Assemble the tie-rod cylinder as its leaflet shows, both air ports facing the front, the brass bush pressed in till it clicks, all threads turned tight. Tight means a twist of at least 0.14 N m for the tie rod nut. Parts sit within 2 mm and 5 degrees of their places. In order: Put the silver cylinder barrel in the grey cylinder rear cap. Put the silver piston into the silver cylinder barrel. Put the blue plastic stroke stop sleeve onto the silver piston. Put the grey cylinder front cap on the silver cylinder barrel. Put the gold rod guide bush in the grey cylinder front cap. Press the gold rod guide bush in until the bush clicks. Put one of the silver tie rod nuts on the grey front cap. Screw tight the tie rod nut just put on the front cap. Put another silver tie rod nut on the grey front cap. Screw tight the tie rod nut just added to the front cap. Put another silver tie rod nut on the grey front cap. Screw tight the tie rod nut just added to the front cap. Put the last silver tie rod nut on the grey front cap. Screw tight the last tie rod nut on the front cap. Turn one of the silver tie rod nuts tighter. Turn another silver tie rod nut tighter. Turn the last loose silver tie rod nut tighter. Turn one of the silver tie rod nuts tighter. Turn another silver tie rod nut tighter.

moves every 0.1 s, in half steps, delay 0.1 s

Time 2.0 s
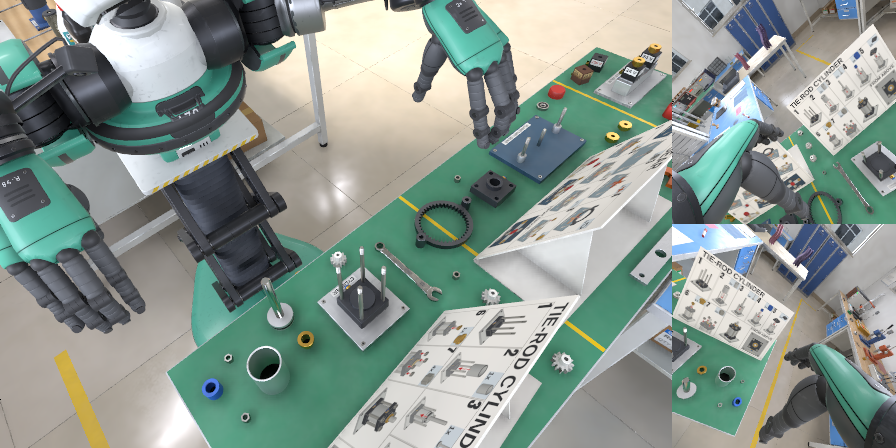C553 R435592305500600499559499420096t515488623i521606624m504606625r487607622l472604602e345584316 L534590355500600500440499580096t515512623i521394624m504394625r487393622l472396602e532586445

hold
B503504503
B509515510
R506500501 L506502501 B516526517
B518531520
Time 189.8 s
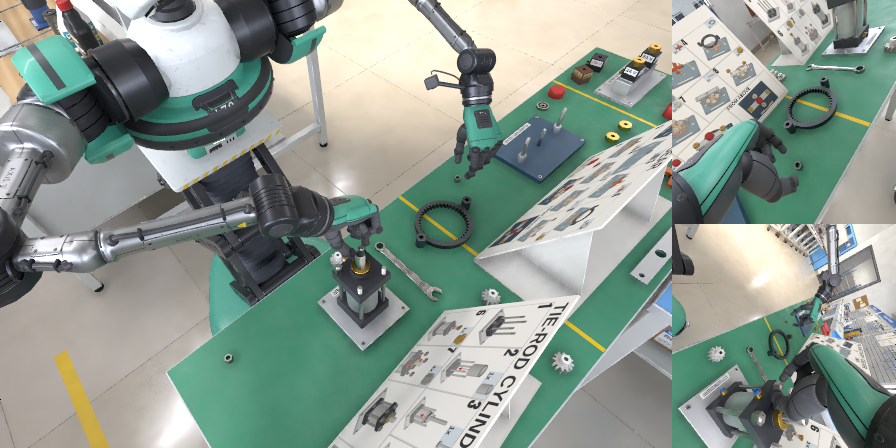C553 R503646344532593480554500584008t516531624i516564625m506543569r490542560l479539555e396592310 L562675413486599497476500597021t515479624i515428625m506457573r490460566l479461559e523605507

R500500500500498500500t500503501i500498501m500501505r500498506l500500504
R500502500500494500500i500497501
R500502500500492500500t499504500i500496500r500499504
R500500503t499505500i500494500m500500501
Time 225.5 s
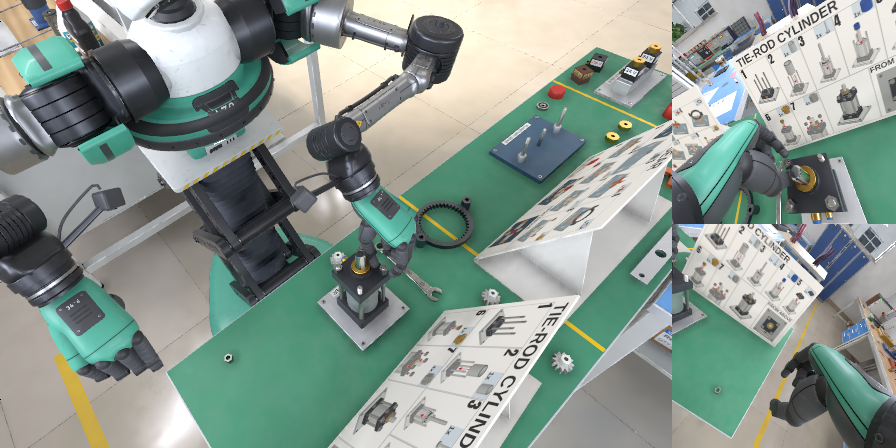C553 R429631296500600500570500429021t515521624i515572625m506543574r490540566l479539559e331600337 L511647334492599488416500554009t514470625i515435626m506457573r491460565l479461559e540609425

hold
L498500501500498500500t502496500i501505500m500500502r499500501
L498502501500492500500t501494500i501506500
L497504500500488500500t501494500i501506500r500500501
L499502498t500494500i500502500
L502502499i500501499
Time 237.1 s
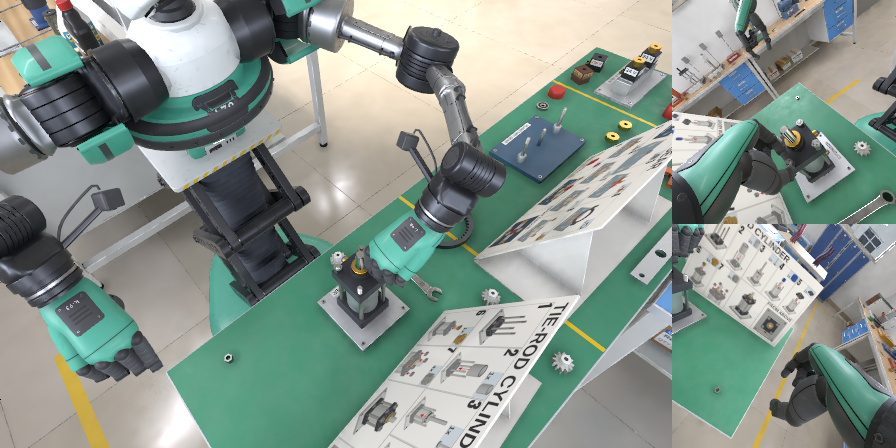C553 R429631296500600500570500429021t515521624i515572625m506543574r490540566l479539559e331600337 L512647333491599510573499569004t517467624i516441625m507455563r490458556l478459551e539612424

L500498507498396501500t500502500i499498500e533488582
L499498506498400501500t501502500i500498500
L498500504498402501500e512492541
L495500504498402501500m500500501r500500501
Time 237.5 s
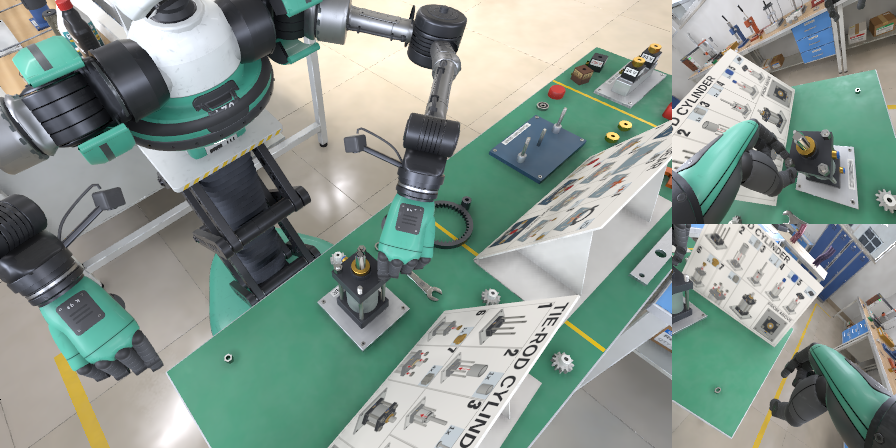C553 R429630296500600500570500429021t515521624i515572625m506543574r490540566l479539559e331600337 L512647334486599501506500600008t517469624i516438626m507455563r490458556l478459551e544609438

L495500504500398500500t499500500i500498500m500501505r500500503l501502502
L497498502500392500500t498501500m500501504r500501504l501501505
L497500502500394500500i499499500m499501507r500501507l501501504
L496500501500406500500m499500505
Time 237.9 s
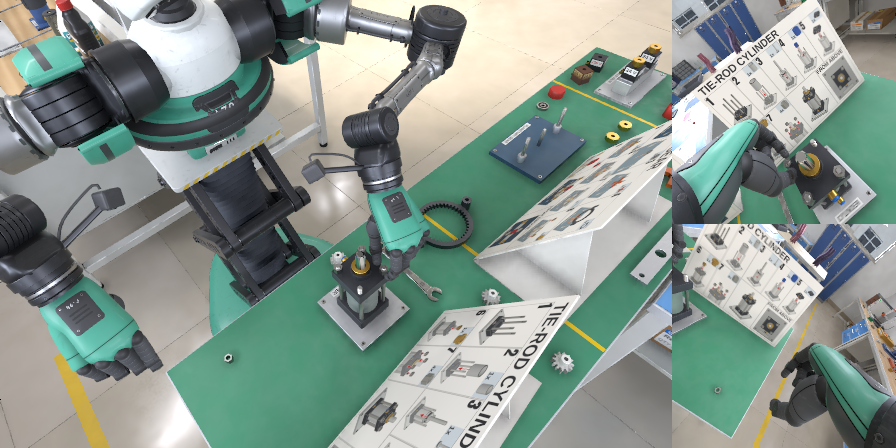C553 R429631296500600500570500429021t515521624i515572625m506543574r490540566l479539559e331600337 L511647334490599489429500571009t516470624i515436626m506457569r490460562l479460555e542610432

L496500501500434500500m500500505r500500504l500500502
L498500501502470499500m500500502r500500502
Lm500500502r500500502l500500502
Lm500500502
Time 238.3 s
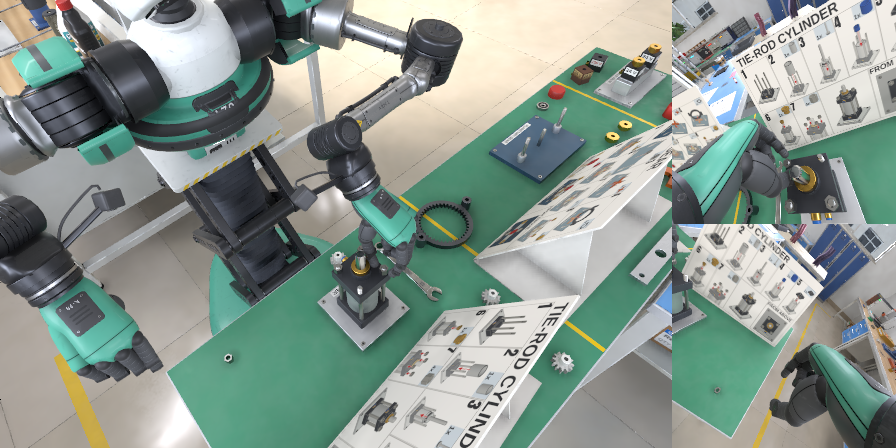C553 R429631296500600500571500429021t515521624i515572625m506543574r490540566l479539559e331600337 L511647334492599487416500554008t514470624i515436626m506457573r490460565l478461557e539611426

Ll500500502
Lt501501501
Lt502501501
Ll501500501
Lt502500501i500502500
L498502501500494500500t501495500i501506500
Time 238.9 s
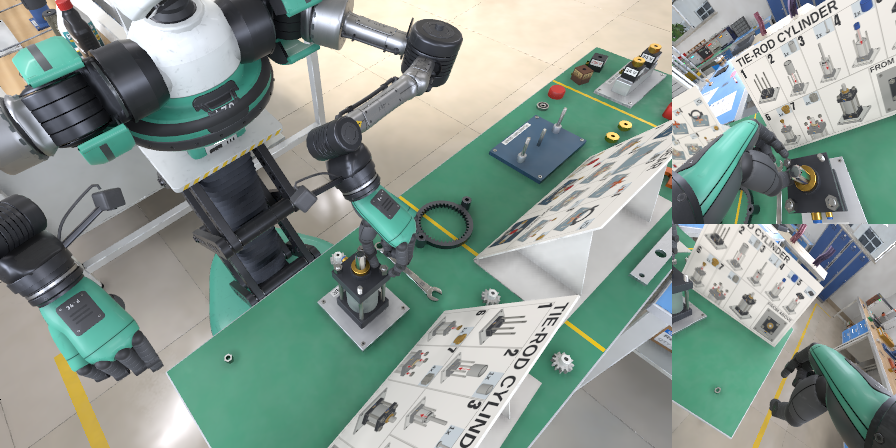C553 R429631296500600500570500429021t515521624i515572625m506543574r490540566l479539559e331600337 L511647334492599488416500554008t515469625i515436626m507457574r490460566l479461559e539611425

L497504500500488500500e496496491
L499504498500490500500t501494500i501506500
L502500499t500495500i500501499
Lt500498499i500505498
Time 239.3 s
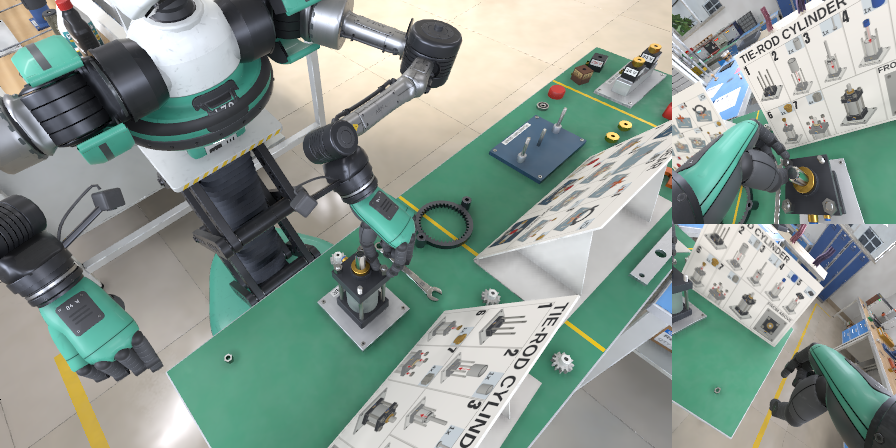C553 R429631296500600500570500429021t515521624i515572625m506543574r490540566l479539559e331599337 L511648334493599487413500549002t515465625i516439626m507457574r490460566l479461559e539610424

Lt500493497i501510497m500500499r500500499l500500499
L502500499500510500500t501488495i502515495m500500497r500500497l500500497
L502500499500528500500t501486495i503516495
L502500499500558500500t502485495m500500497r500500497
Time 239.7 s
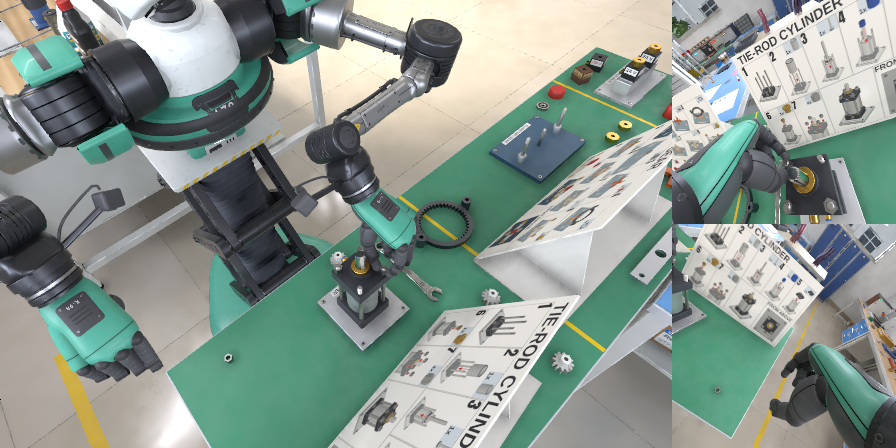C553 R429631296500600500571500429021t515521624i515572625m506543574r490540566l479539559e331600337 L512648334491599489421500562000t515464624i516442626m507457572r490460563l479461557e540611426

L503500498502590499500m500500497r500500497l501499498
L503498498500604500500t502486495m500500497l501499498e520490562
L502498496500604500500m500500497r500500497l501499498e515482544
L502498496497602500500m500500497r500500497l500500498
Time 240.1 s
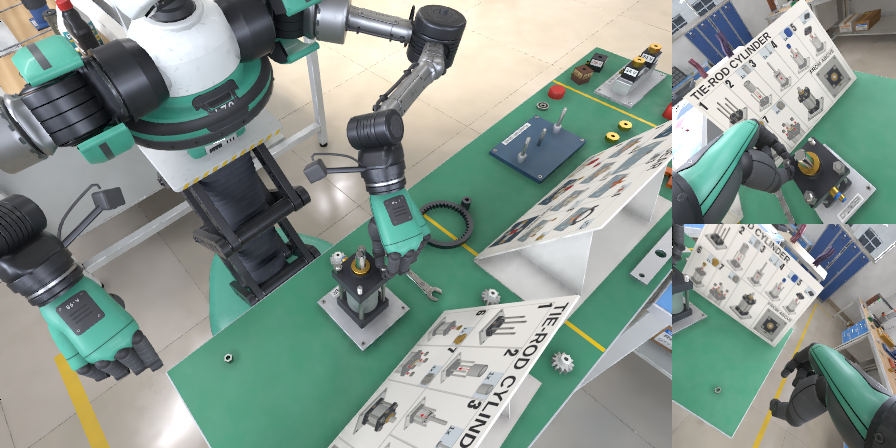C553 R429630296500600500570500429021t515521624i515572625m506543574r490540566l479539559e331600337 L512648334487599499484499599001t515465624i517442626m507456568r490460560l479459554e544608437

L502498496498598501500
L502498496498596501500m500500497r500499497l500500498
L501498494500602500500
L501498494500606500500
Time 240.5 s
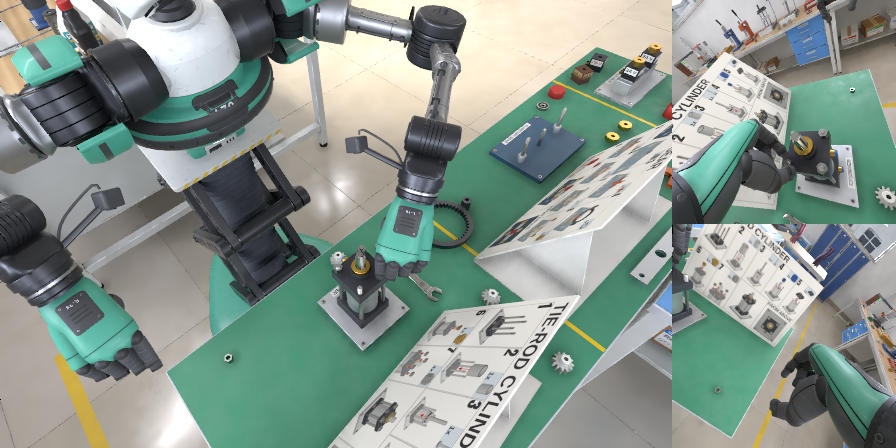C553 R429630296500600500570500429021t515521624i515572625m506543574r490540566l479539559e331599337 L512648333489599508555499583001t516465624i517443626m507456565r490459557l479459552e542610432

L499498496501598502500i501513495m500499498r499499499l500499499
L498498497501584502500e466490423
L499498498500554500500
Lt499485495r500498499
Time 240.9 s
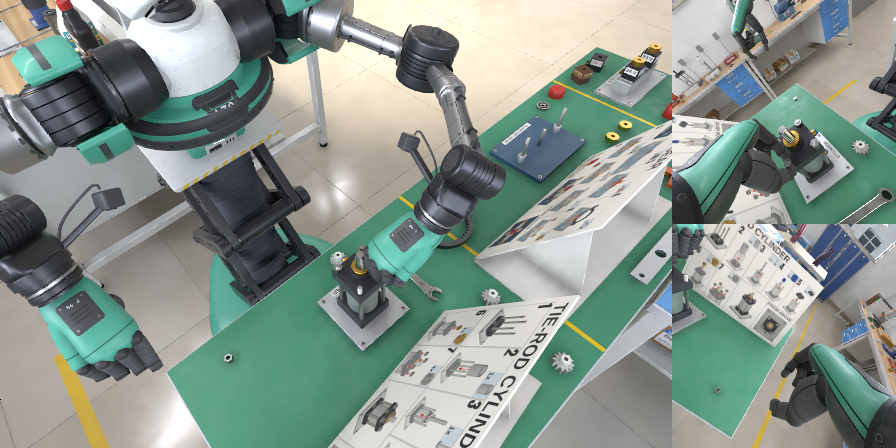C553 R429631296500600500571500429021t515521624i515572625m506543574r490540566l479539559e331600337 L512648333494599512589500546001t517465624i516443625m507455563r490458556l478459551e536610418

L502496499500504500500
hold
Lt499486496i502511496
L502496499502490499500t499494499i501505499
L503494500500476500500t500501500i500499500r500501500
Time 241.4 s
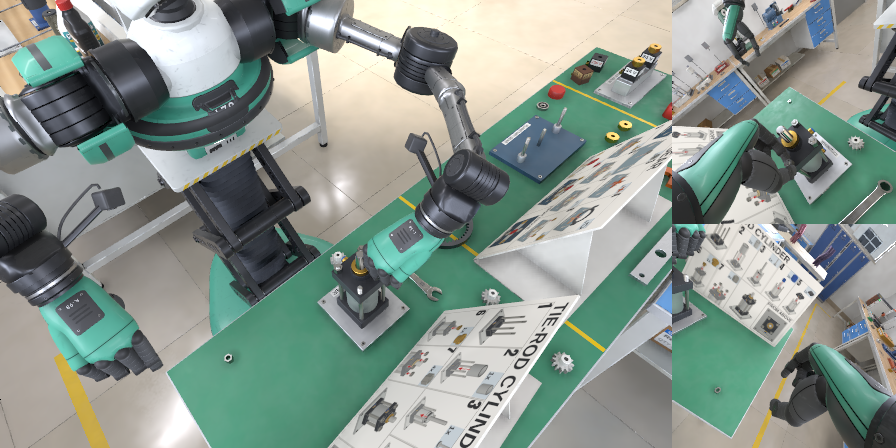C553 R429630296500600500570500429021t515521624i515572625m506543574r490540566l479539559e331600337 L512648333493599511589500546001t517465624i516442626m507455563r490457556l478458551e536610418

L504496502500444500500
L505498504500410500500t500502499i499499499
L502498506501398502500t500502500i499498500e533492585
L498498507500398503500t500504500i499497500
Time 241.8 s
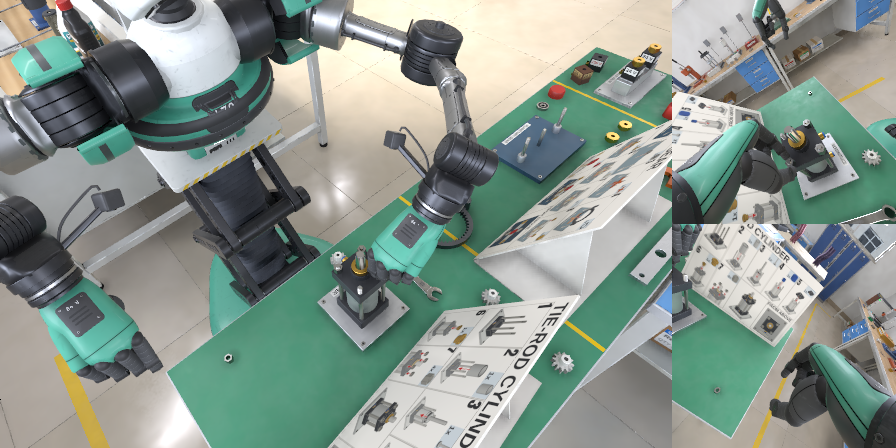C553 R429631296500600500570500429021t515521624i515572625m506543574r490540566l479539559e331600337 L513648333489599507556500583005t517467624i515440626m507455563r490458556l478458551e542610432

L496500505498402501500
L495500504498404501500t500501500i500497500m500500501r500500501l500500501e503512525
L497500502500404500500t499500500m500500502r500501504e494532499
L497500502500398500500i500499500m500501507r500501503l500502505
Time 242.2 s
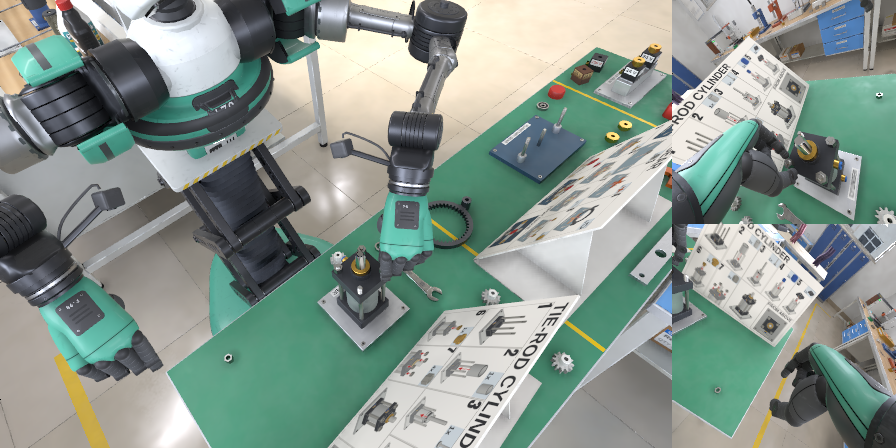C553 R429631296500600500570500429021t515521624i515572625m506543574r490540566l479539559e331600337 L512647334486599498487500599009t517470624i515437626m507455564r490458556l478459552e543611438

L497500502500392500500t498500500m500501505r500501506l500501503
L497498502500400500500m500502505r500501505l501503504e480502435
L496500501500418500500m500501504r500500504l501501503e478492437
L498500501502452499500r500500502l501501503
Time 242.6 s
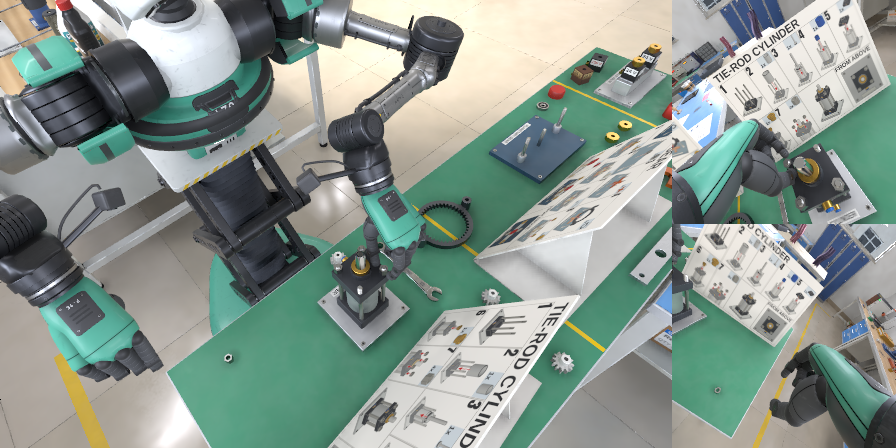C553 R429631296500600500570500429021t515521624i515572625m506543574r490540566l479539559e331600337 L511648334491599487420500560008t515470624i515436626m507458570r490460563l479461557e540612428

Lr500500502
L498500501502496499500m499499502l500500502
L498500501
Lr500500501
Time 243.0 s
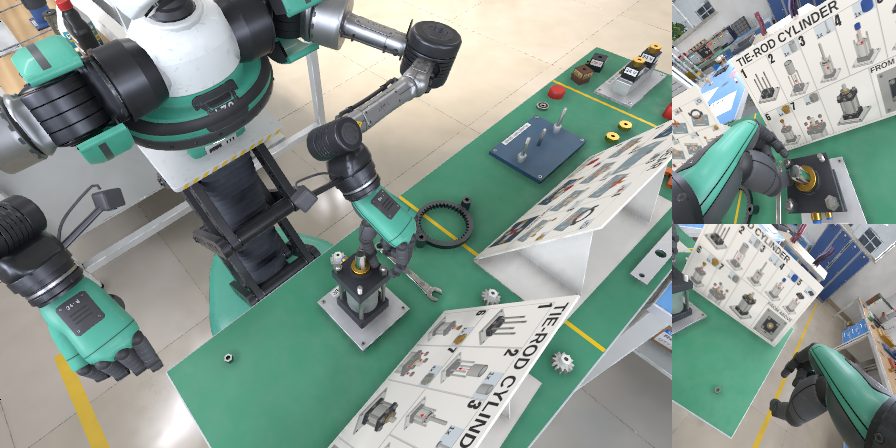C553 R429631296500600500571500429021t515521624i515572625m506543574r490540566l479539559e331599337 L511647334492599487416501554008t514470624i515436626m506457573r490459565l479461559e539612425

Lt502501500
hold
Lt502502500
Lt501498500i500505499m500500501
L499502498500494500500t501496501i501507500
L499502498500488500500
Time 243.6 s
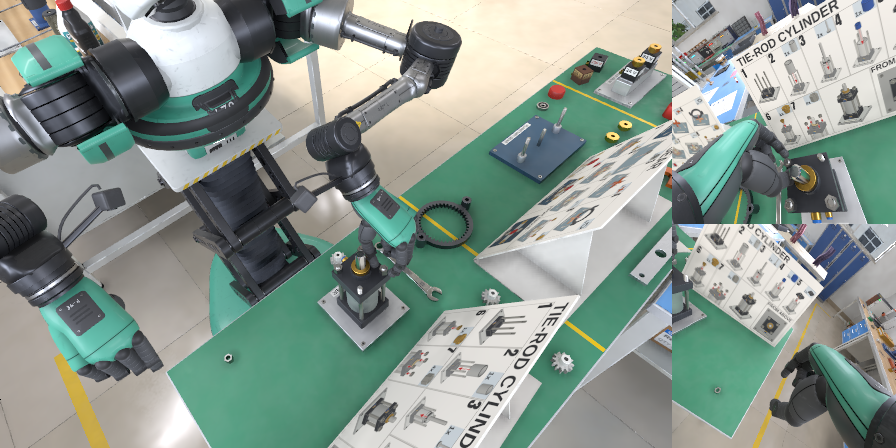C553 R429631296500600500570500429021t515521624i515572625m506543574r490540566l479539559e331599337 L511648334493599487415500552005t514468624i515439626m506457574r490459566l479461560e539612425

L500502500t501496500i500500499
L500502500t500494500i499499499
Lt500497499i500505499
L502500499500504500500t501493498i502511498m500500498r500500499l500499499
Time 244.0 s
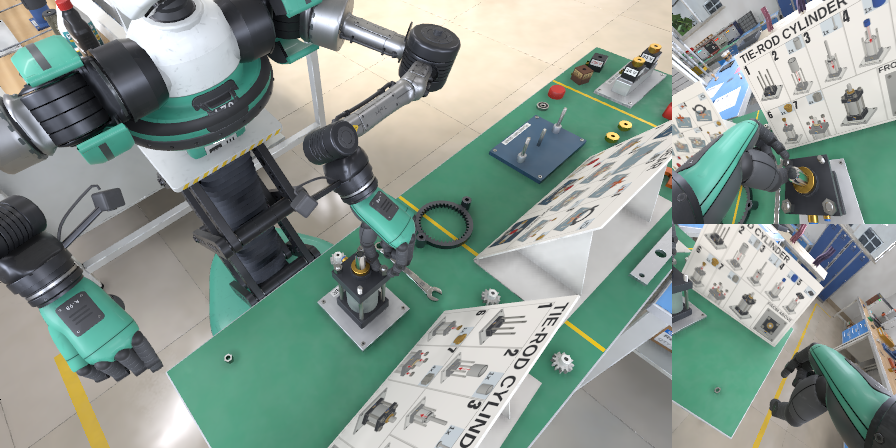C553 R429631296500600500570500429021t515521624i515572625m506543574r490540566l479539559e331599337 L511648334493599487413500550002t515464625i515439626m506457575r490459566l479461560e538612424

L502500499502518499500t501488495i503517495m500500497r500500497l501500497
L502500499502540499500t501485495i503517494m500500497
L502500499500572500500m500500497r500500497l501499497e524492557
L503498498500598500500m500500497r500500497l501500497
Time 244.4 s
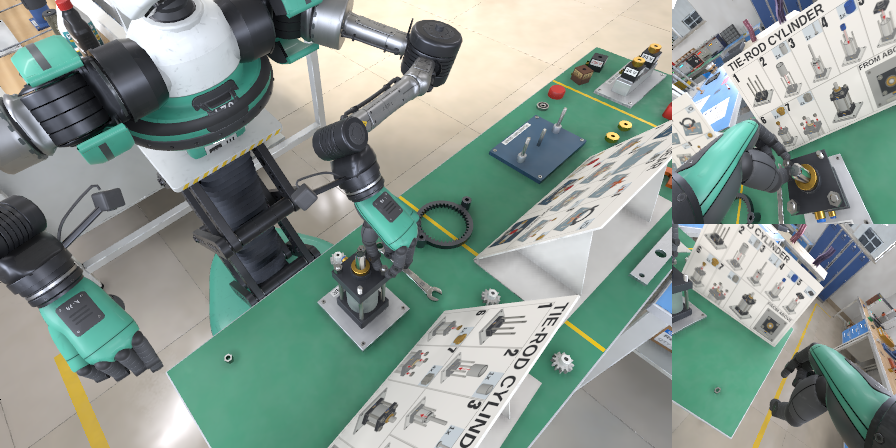C553 R429631296500600500571500429021t515521624i515572625m506543574r490540566l479539559e331600337 L512648334490599491432500573000t514465625i516442626m506456571r490460563l479461557e541612431

L503498498500604500500t502485495m500500497
L503500498500602500500m500500497r500500497l500500498e510486535
L504498495498600501500
L504498495498598501500m500500497r500500497l500500498
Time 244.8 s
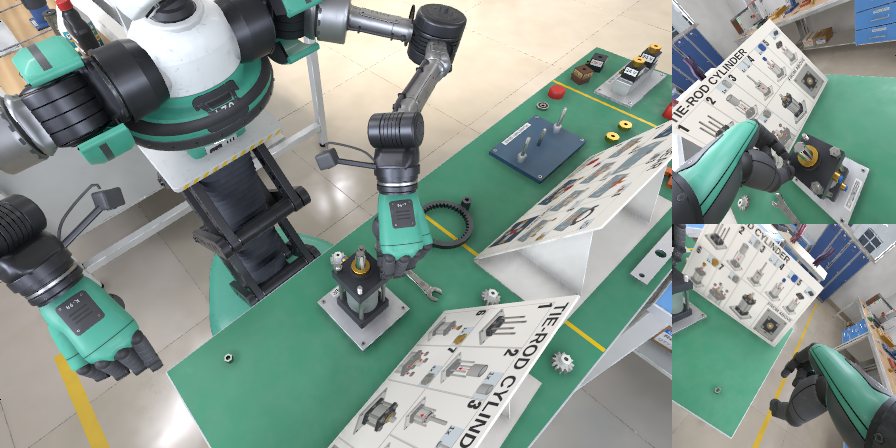C553 R429630296500600500570500429021t515521624i515572625m506543574r490540566l479539559e331600337 L512648334487599501501499600001t515465625i516443625m506456568r491460560l479460554e543609438

L502498496498600501500
L502498496500606500500i502514495m500500497r499499498l500499498
L501498494500602500500
L499498496498588501500m500499497r499499499
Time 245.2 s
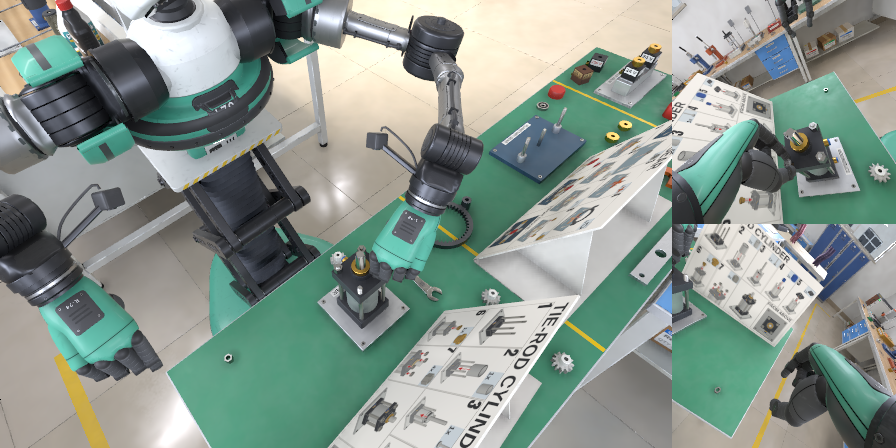C553 R429631296500600500570500429021t515521624i515572625m506543574r490540566l479539559e331600337 L512648333491599510569500572001t517465625i516443626m506456565r490459557l479460552e539612426

L499498498498564501500
L502498499500534500500r500499499l500499499
L502498499
Lt498483494r500499499
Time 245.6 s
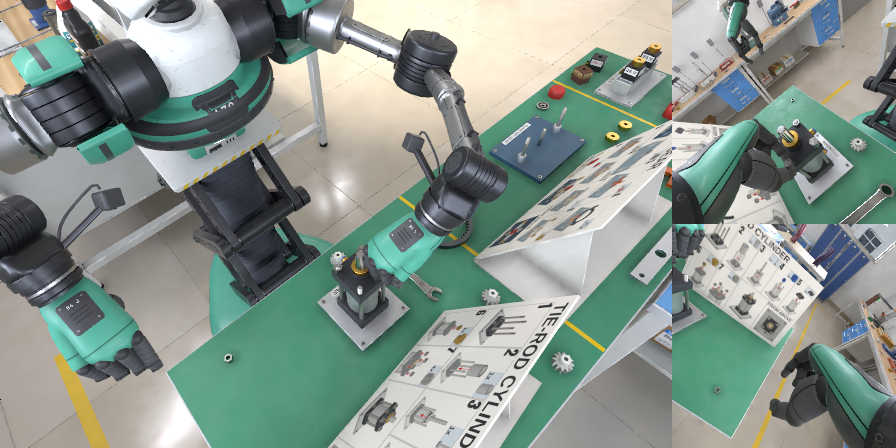C553 R429631296500600500571500429021t515521624i515572625m506543574r490540566l479539559e331600337 L512648333493599511587501549001t517465625i516443626m506455563r490458556l478459551e536612418

hold
L502498499502494499500t499491497i501508497e504492502
L504496499502484499500t500499500i500501500e509492513
L506494501500462500500t501501500i500499500
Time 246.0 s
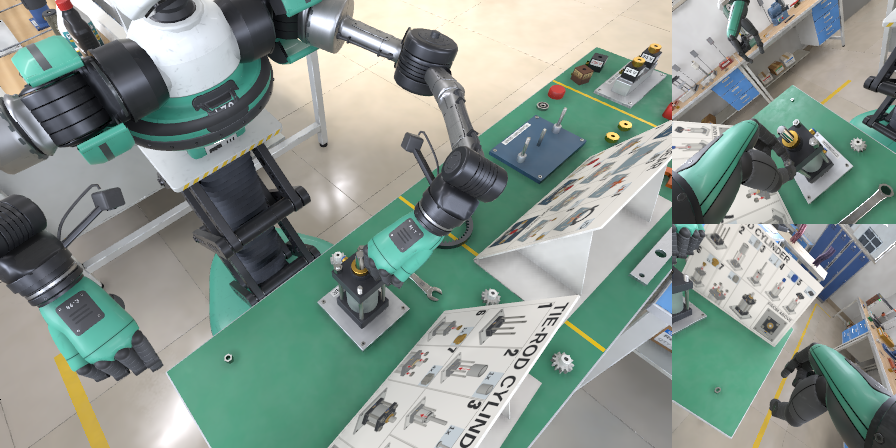C553 R429631296500600500570500429021t515521624i515572625m506543574r490540566l479539559e331600337 L512648333493599511585500553002t516465625i516442626m506455563r490458556l478458551e536611420

L504496502500430500500t501502500i500499500
L504498505501406502500t500502500i500499500
L500500507500400503500t500503500i500498500e527486574
L498500507498404501500t499504500i499496499m500500502r500501502l500501501
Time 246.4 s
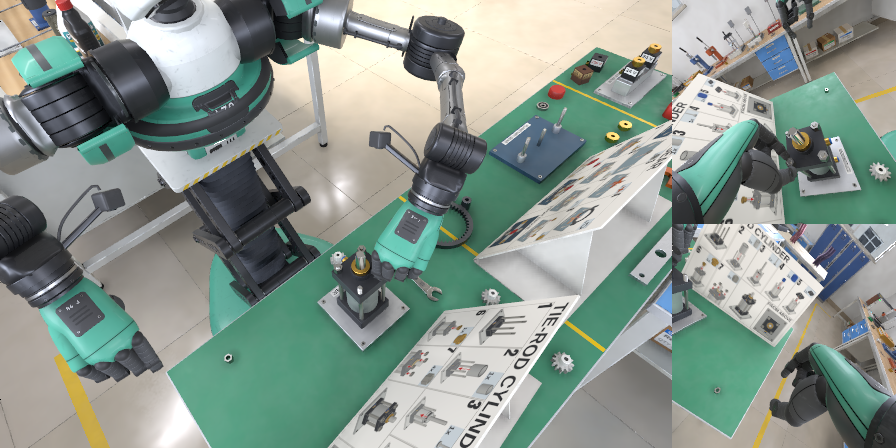C553 R429631296500600500571500429021t515521624i515572625m506543574r490540566l479539559e331600337 L513648334487599506539500592006t517468625i516439626m506455563r490458556l478458551e542610434

L495498504498412501500t499503500i499496499m500501507r500502506l501502505
L497500502498432501500m500500505l500501504
L500500500500464500500i500499500m500503505l501502504
L500500500500488500500t499500499m500502504r500500502l500501504
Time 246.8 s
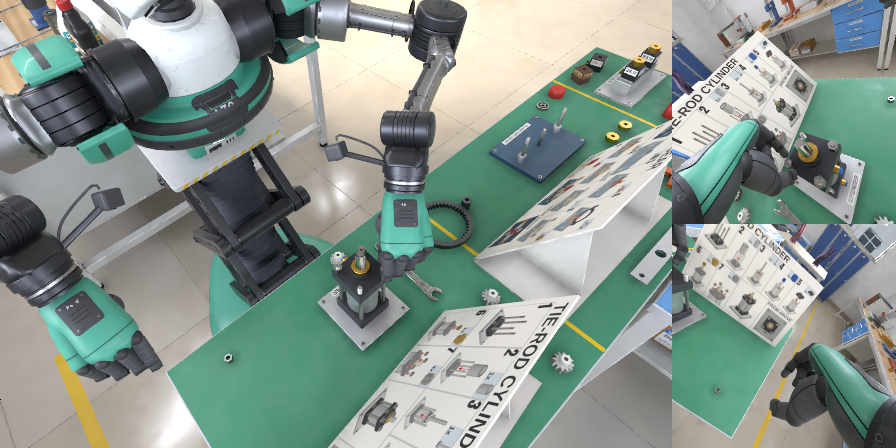C553 R429631296500600500570500429021t515521624i515572625m506543574r490540566l479539559e331599337 L512647334486599498491501600010t516471625i515435625m506456568r490460562l478460555e544608439

Li500501500m500501504r500500502l501501504
L500500500r500500502l500499503
Lm500499502r500500502l501500502
Lr500500502l500500501
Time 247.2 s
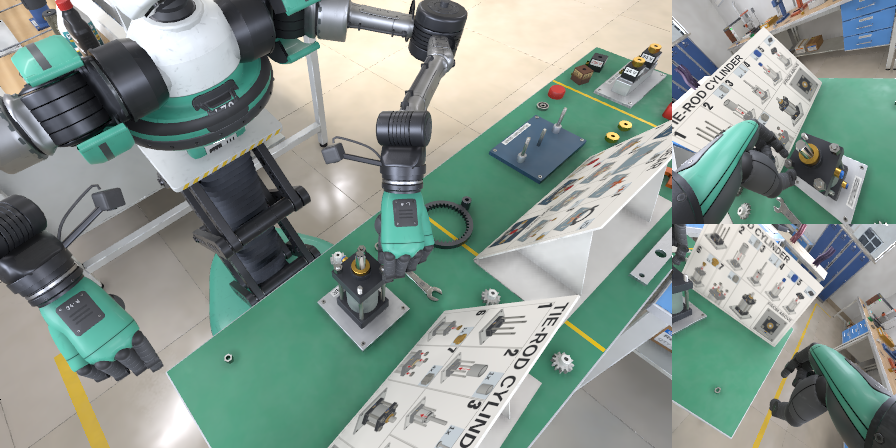C553 R429631296500600500570500429021t515521624i515572625m506543574r490540566l479539559e331599337 L512648334486599498491501600010t515471624i515436625m507457573r490460566l478461560e544608439

Lm500499502r500500502
hold
Lt500497500i501504500
L498504501500498500500t500496500i501505500
hold
L500504500500498500500t500497500i500505500
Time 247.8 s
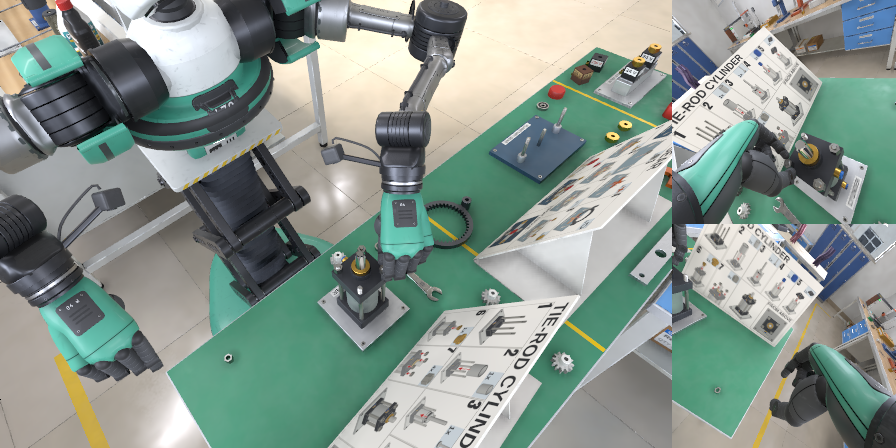C553 R429631296500600500570500429021t515521624i515572625m506543574r490540566l479539559e331599337 L512648334486599498490501599004t515467624i516440625m507456574r490460566l478461560e544608439

L502500499t500497500i500505500
Lt499502500i500505500
Lt501486495i502515494m500500499r500500499l501500499
L500500500t504466484i507532481m500500497r500500497l501500498
Lt508452469i511544465l501500497
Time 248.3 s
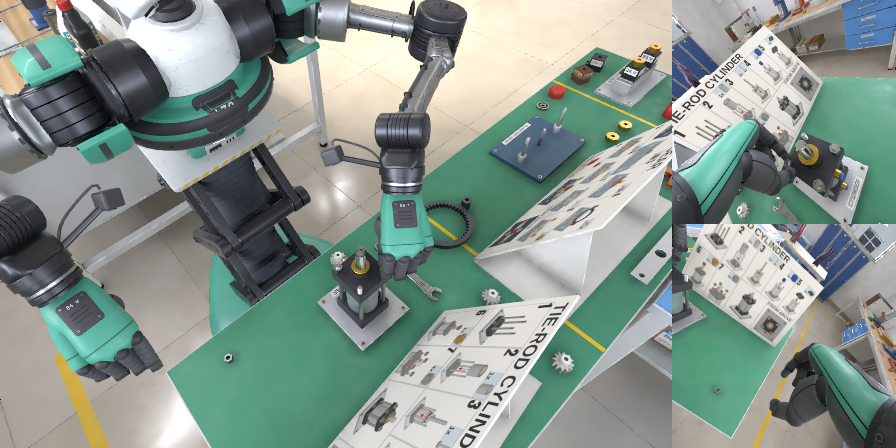C553 R429631296500600500570500429021t515521624i515572625m506543574r490540566l479539559e331599337 L512648333486599498489501599001t515466624i516444625m507456573r490460565l479461559e544608439

L500500500500502500500m500500497r500500497
L500500500500504500500t508452469i511543467m500500497r500500497l501500497
L500500500500508500500m500500497r500500497
L500502497500516500500t507455471i511545467m500500497r500500497l501499498
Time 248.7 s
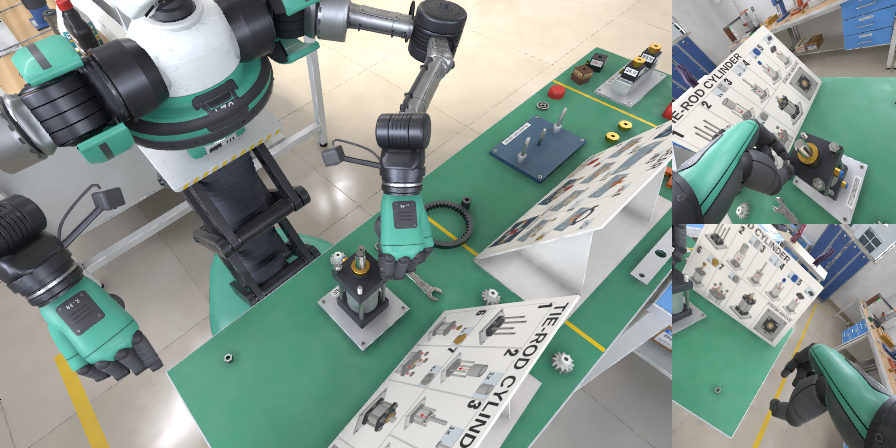C553 R429630296500600500571500429021t515521624i515572625m506543574r490540566l479539559e331599337 L512649334486599498491501600000t515463623i516443624m507456570r490460562l479461556e544609439

L499502496500526500500t507456471i511546466m500500497r500500497l500500498
L499502496500534500500
L501502494500540500500m500500497r500499497l500500498
L501502494500540500500
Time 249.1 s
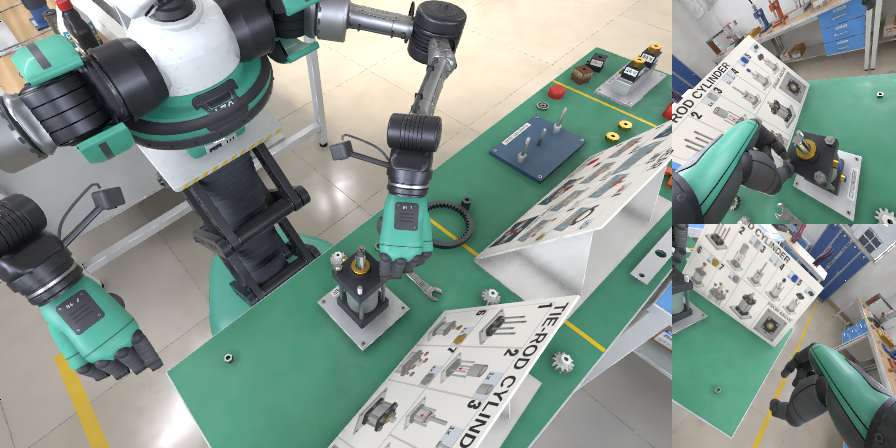C553 R429630296500600500571500429021t515521624i515572625m506543574r490540566l479539559e331599337 L512649334486599502516501599000t515463623i516442624m507456566r490460558l479461553e543609438

L499502496500540500500m500500497l500499499
L499502496500540500500
L499502496500540500500m500499498r499499499l500499499
L499502496500538500500e493500473
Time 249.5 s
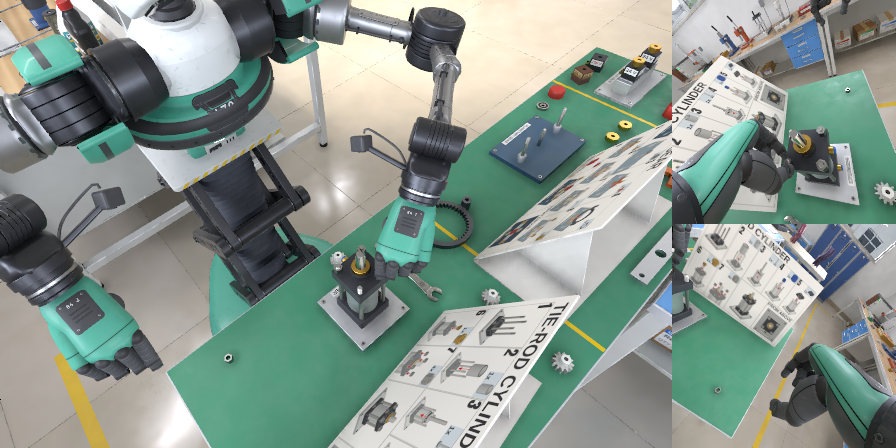C553 R429630296500600500570500429021t515521624i515572625m506543574r490540566l479539559e331599337 L512649334487599505540501592000t515463623i516442625m507456564r490459557l479460552e542611434

L499502496500532500500
L499502496502524499500r500498499l500499499
hold
L498502497500504500500
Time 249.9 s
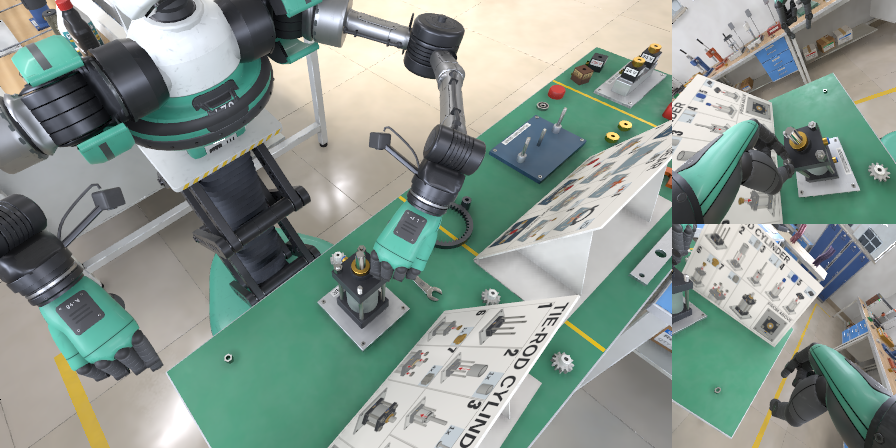C553 R429630296500600500570500429021t515521624i515572625m506543574r490540566l479539559e331600337 L512648334489599508558500581000t516463623i516442624m507455563r490458556l478459551e541611430

hold
hold
L499500496t503471486i506531484
L500498497500498500500t501495498i501506498
L502496499t500501500i500499500
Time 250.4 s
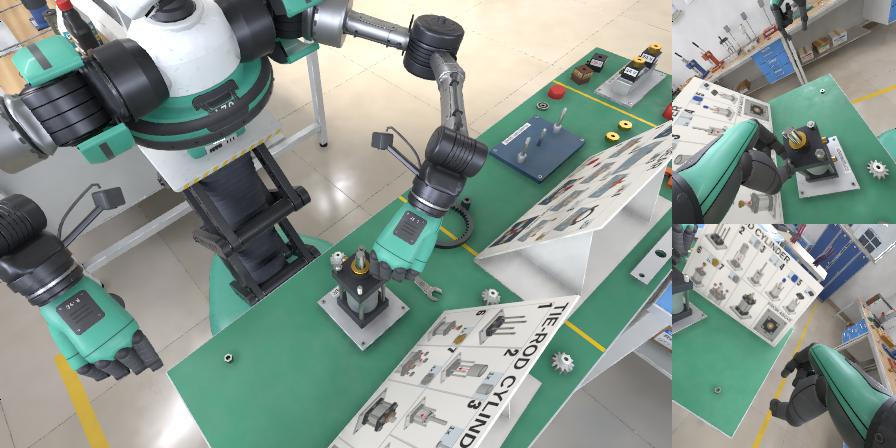C553 R429631296500600500570500429021t515521624i515572625m506543574r490540566l479539559e331600337 L512648334488599507558501581001t516465623i516442625m507455563r490457556l478459551e541611430

L501494502t500501500i500498500
Lt500501500i500498500
Lt500501500i500498500
Lt500502499i500498499
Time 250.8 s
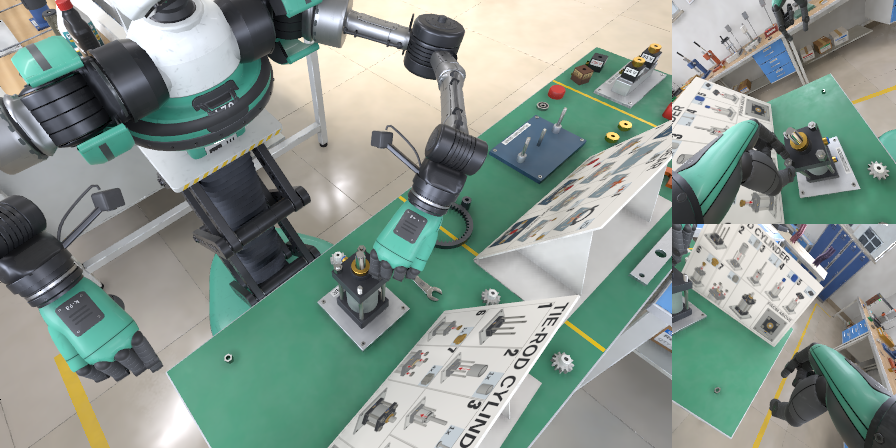C553 R429631296500600500570500429021t515521624i515572625m506543574r490540566l479539559e331600337 L512648334489599507558501582005t516467623i516439625m507455563r490457556l478459551e541611430

hold
Lt500503500i499499500m500500502r500501501l500501501
Lr500501502
Lt499502501i499499501m500503505r500502506l500501504
